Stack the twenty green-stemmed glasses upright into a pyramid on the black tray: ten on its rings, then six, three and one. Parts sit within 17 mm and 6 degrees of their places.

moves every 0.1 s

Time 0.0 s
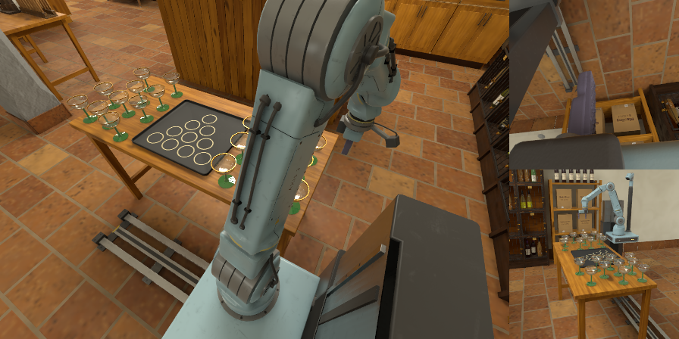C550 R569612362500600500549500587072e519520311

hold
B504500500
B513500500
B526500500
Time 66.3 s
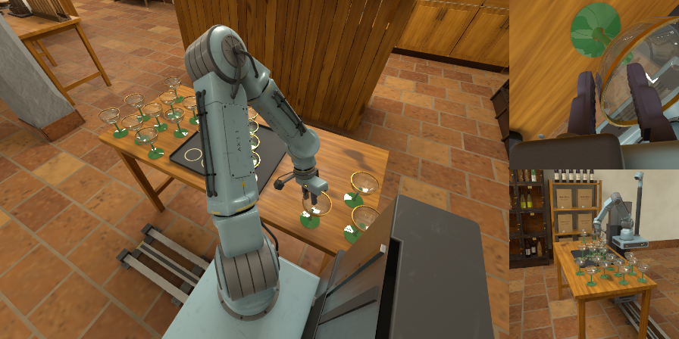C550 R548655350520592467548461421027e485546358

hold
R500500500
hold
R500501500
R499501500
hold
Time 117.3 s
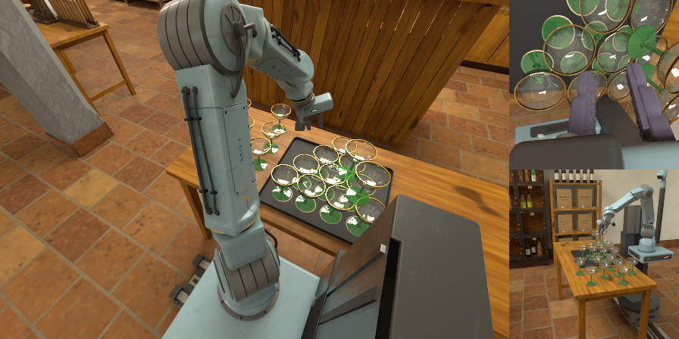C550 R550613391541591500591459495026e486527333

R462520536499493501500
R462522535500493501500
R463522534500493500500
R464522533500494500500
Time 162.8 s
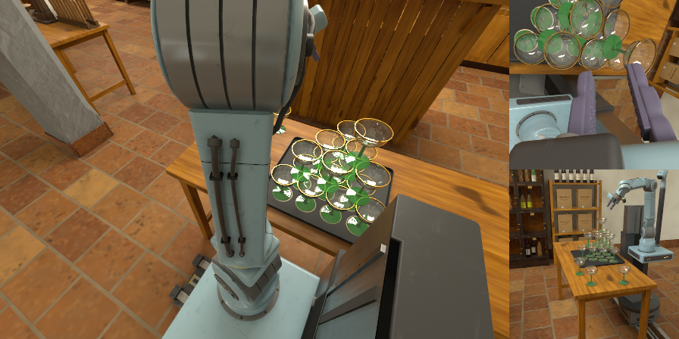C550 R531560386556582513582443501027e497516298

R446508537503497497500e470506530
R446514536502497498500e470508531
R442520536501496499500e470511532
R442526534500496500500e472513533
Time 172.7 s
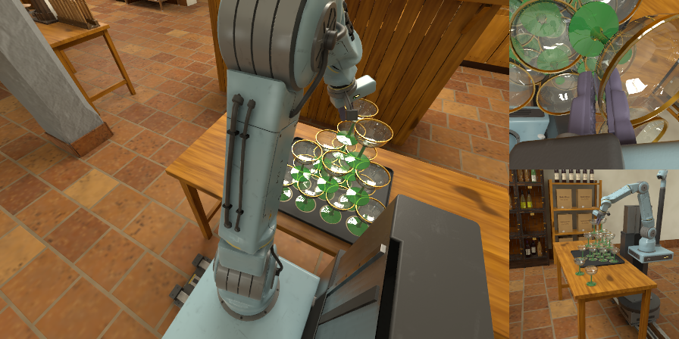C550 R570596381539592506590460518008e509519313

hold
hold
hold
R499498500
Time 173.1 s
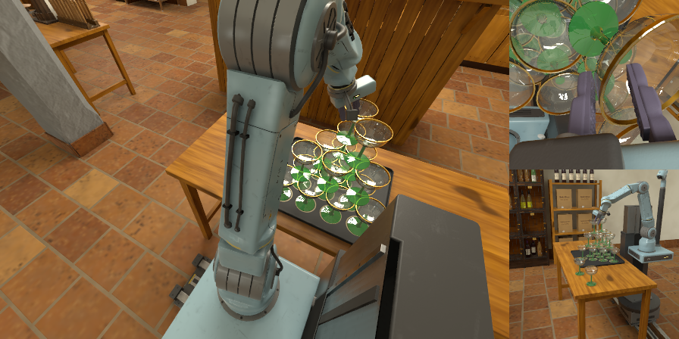C550 R570596381539592506590461518027e509519313

R493489499
R487479497
R485472497
R486472501
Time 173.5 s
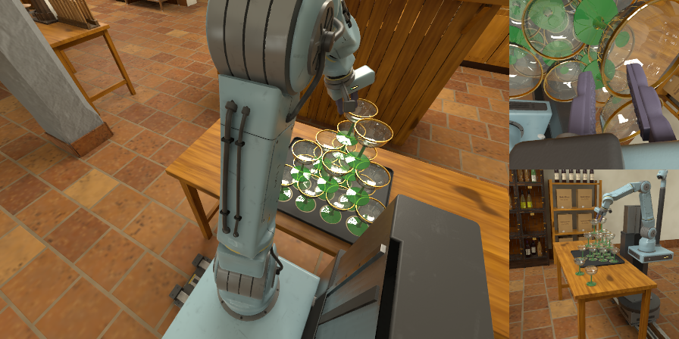C550 R565588380539592506590460518027e506518308

R483483514499498500500
R480497527500497500500
R478509537500496500500
R477516542500496500500
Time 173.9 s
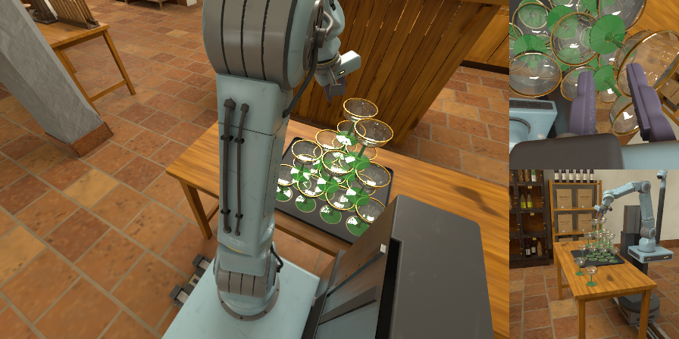C550 R557585391539592508589460521027e505519313

R477521545500495500500
R478523545500495500500
R478523543501495501500
R478524543501494501500
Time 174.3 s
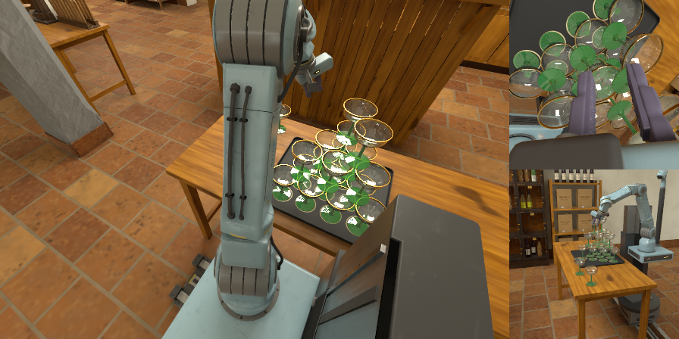C550 R547595410538592511588461528027e504525329

R479525543500494500500
R479526542500495500500
R478527541501494500500
R479528541501494500500
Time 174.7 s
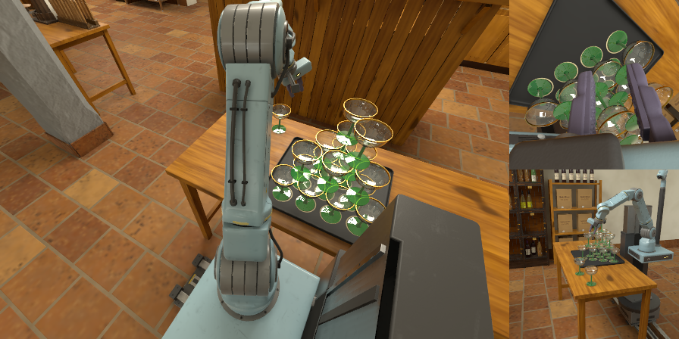C550 R537606429537592514585461535027e502534345

R480530540501495500500
R479532539501495500500
R480531538501494500500
R481532537501495500500
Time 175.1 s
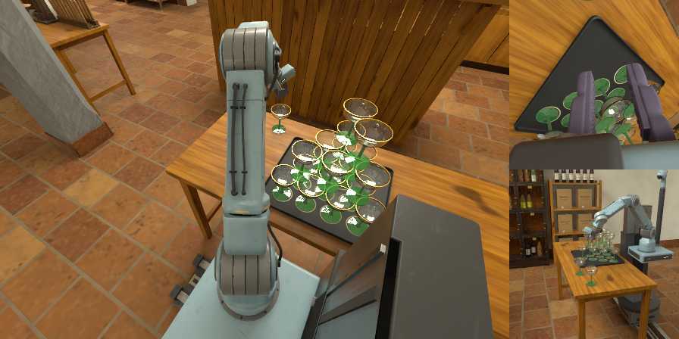C550 R528620446535592518582461542027e500546360

R483537534500496500500
R486540529500496500500
R491538519501496500500
R496530509
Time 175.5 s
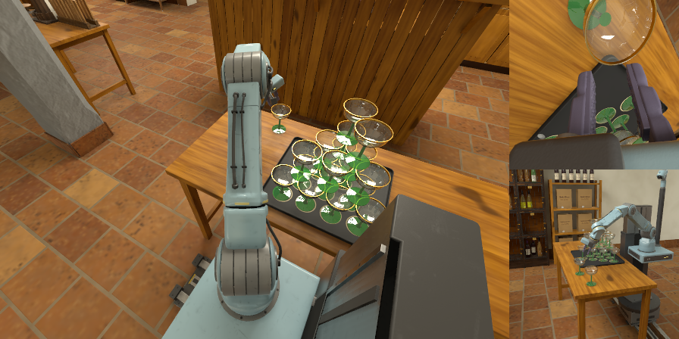C550 R523635458534592519579461547027e498561371

R498516503
R499506501e504502501
Re505499500
hold
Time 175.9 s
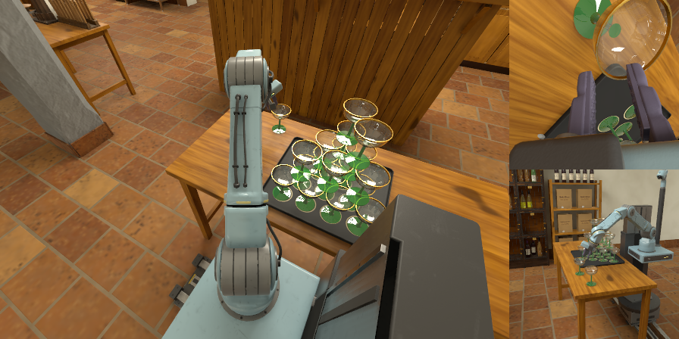C550 R522641459534592521579460547027e499563373

hold
R503510501
R505521502
R507528503
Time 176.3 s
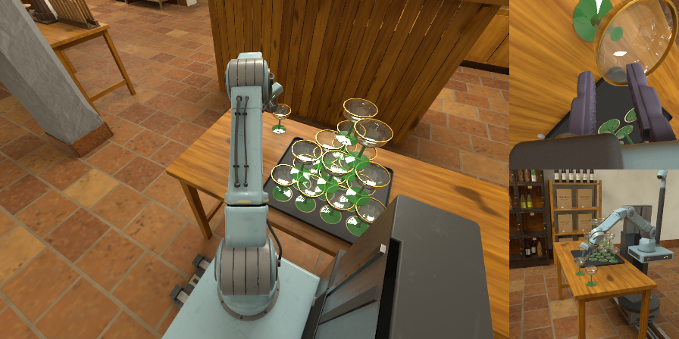C550 R523646460534592520579460547027e499565374

R507529503
R508524504
R508516505
R506507503
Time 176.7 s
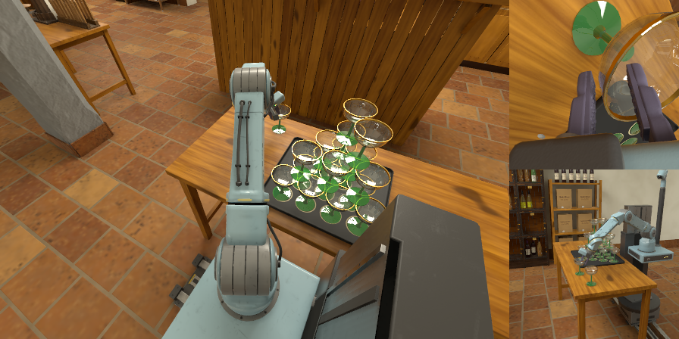C550 R526656461534592520579460547027e501572378

R502502501
hold
hold
R500500500499500500473
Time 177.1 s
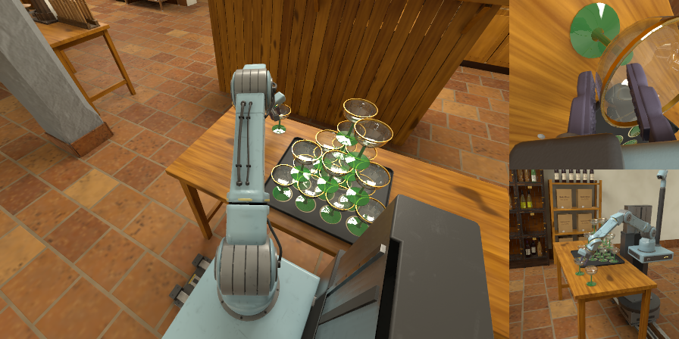C550 R527656462534592521579460547027e502572378

hold
hold
hold
hold
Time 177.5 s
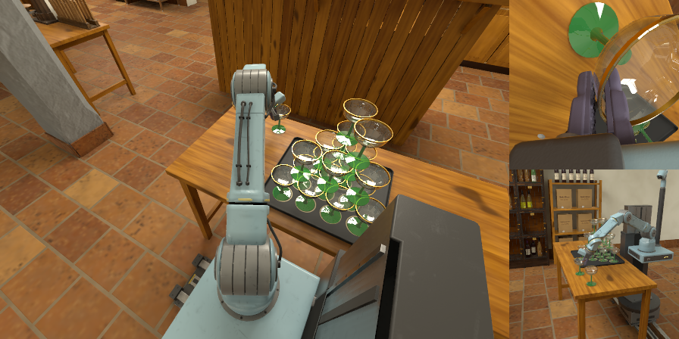C550 R527656462534592520579461547008e502573378

hold
R500499500
R500489498
R501477495
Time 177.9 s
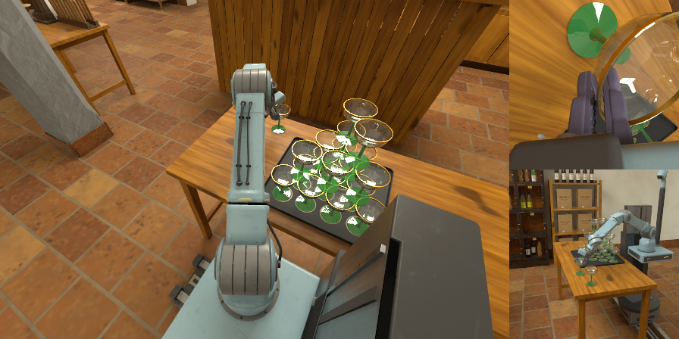C550 R527656461534592520579461547007e502572378

R504465485
R506459475
R507459467
R508465463
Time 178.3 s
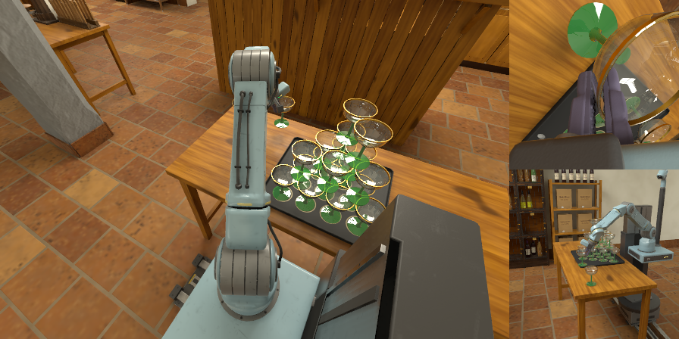C550 R529638452534592520579461547007e502556368

R508466460500500500500
R508465459
R508465460
R508465462
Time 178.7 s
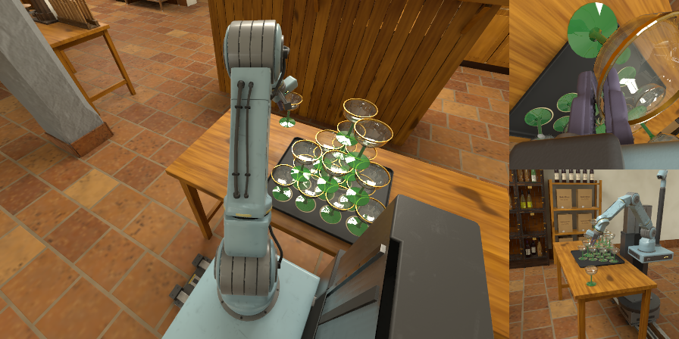C550 R532623434534592520579461547007e503539352

R508464462
R508464462
R508466462
R509467462500500499500
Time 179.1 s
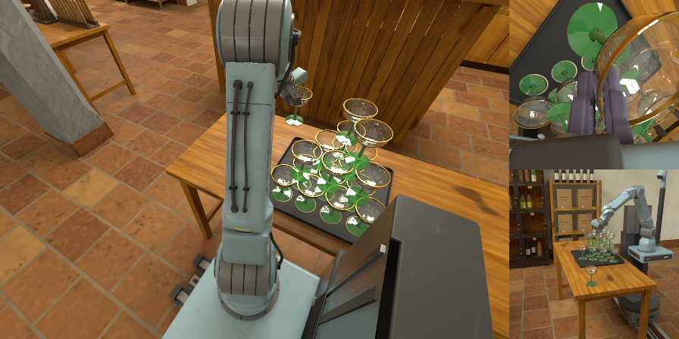C550 R535608417534592520579461547007e503527334

R510467461
R510468459
R511472457500500500500
R512475456
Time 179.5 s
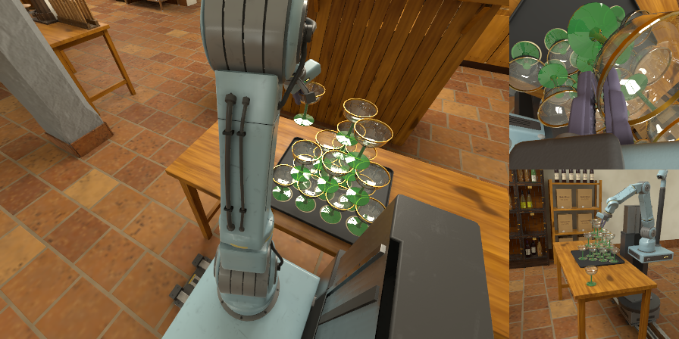C550 R540594399534592521579460547007e503519314

R513479454
R514483453
R515488452
R516493452
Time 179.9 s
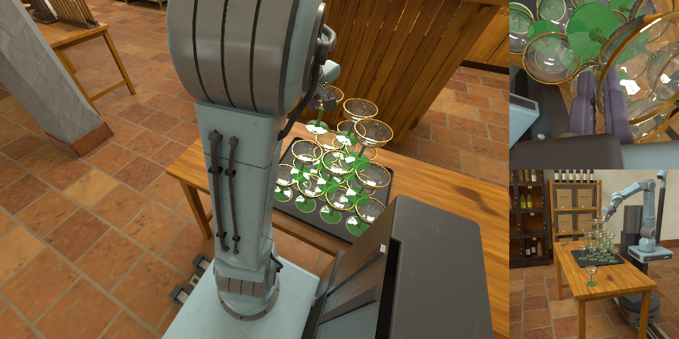C550 R546587379534592521579460547007e502515294

R513500462
R509505473
R505505487
hold
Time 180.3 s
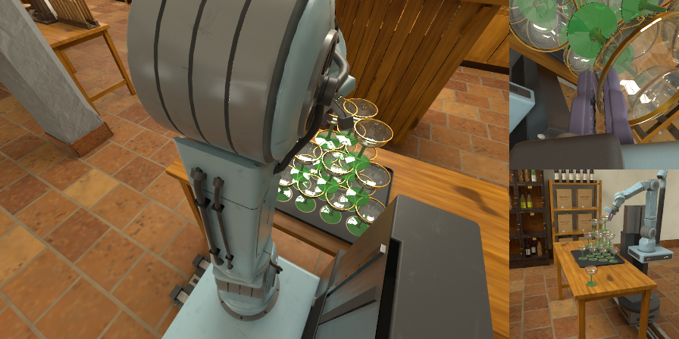C550 R550588366534592520579460547007e500515284

hold
hold
R499506499501500500500
R500512499
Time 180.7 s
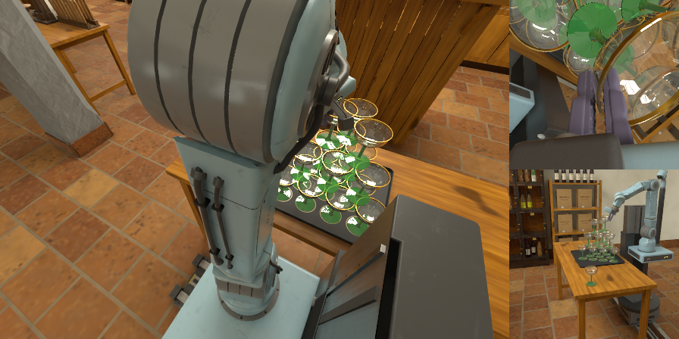C550 R550589366534592521579460547007e500515285

R500515499501500500500
R500515500
R500512500
R500508500
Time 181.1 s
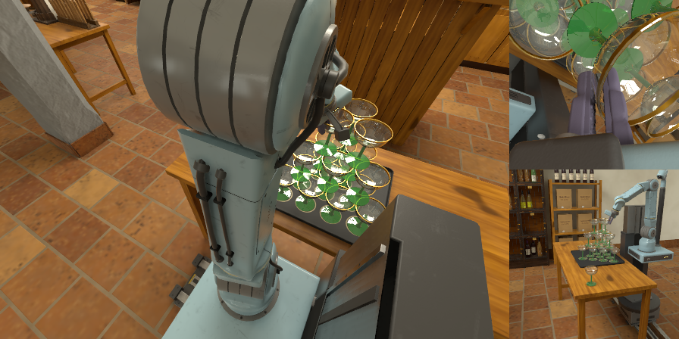C550 R550595366534592521579460547007e501515287

R500504500
hold
hold
R500501500500500500519
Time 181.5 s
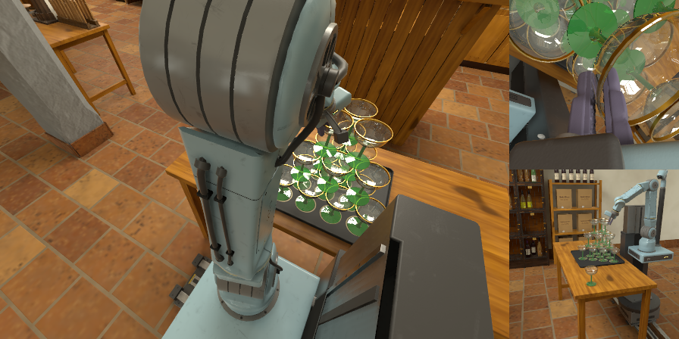C550 R550596366534591522579460547007e501515287

hold
hold
R500500500
hold
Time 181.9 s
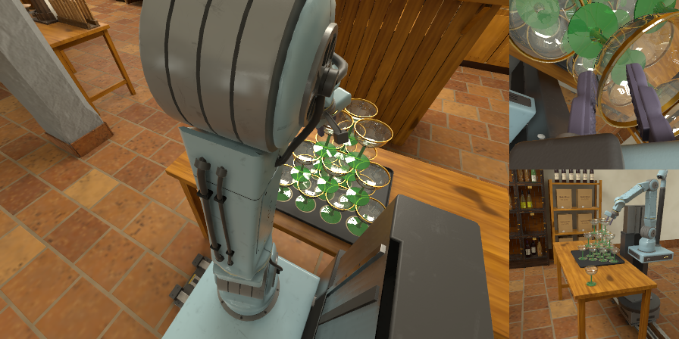C550 R550596366534591522579460547026e501515287

hold
R496494498
R490484494
R487475492
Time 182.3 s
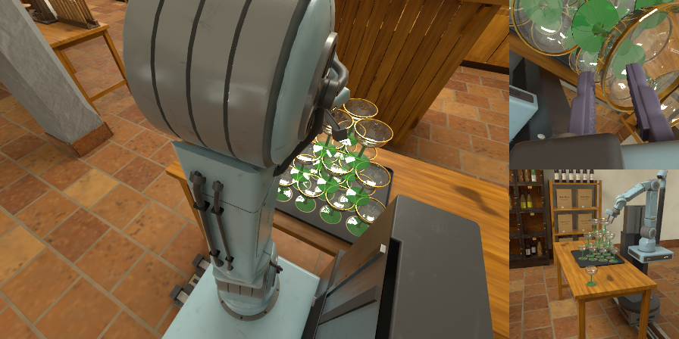C550 R548593365534591522579460547026e500515284

R488470494
R487476504500499500500
R482489517500497500500
R478503531499495500500
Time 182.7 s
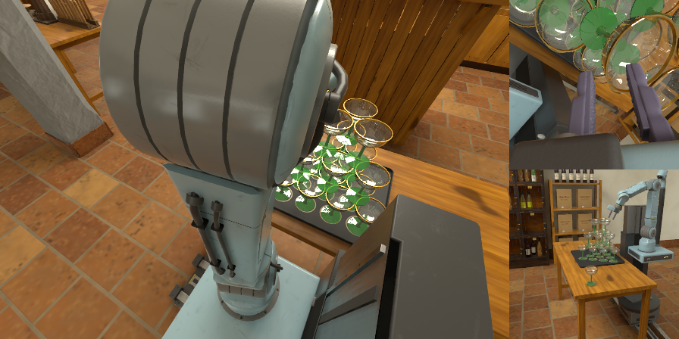C550 R540584368534591523577459549026e499515280

R476511540500494500500
R474516545500493500500
R474518544500492500500
R475520544500491500500
